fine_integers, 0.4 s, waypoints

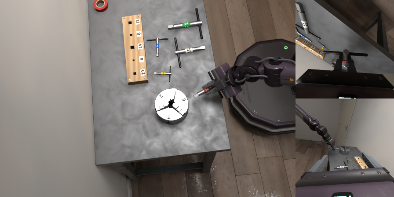R 401 -123 248, 36 92 -16, 89 -29 35, 110. L 453 224 65, 63 -6 -77, -36 86 -36, 14. Camera 587 681 1284, 7 -35 -94, -99 10 -11
40133,-12254,24831,-14609,-14456,-16051,11000,45304,22389,6501,-6193,24009,-2977,1395

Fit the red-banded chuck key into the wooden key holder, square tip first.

40124,-12253,24844,-14604,-14466,-16061,11000,48379,20195,11294,-11339,22215,-5485,0
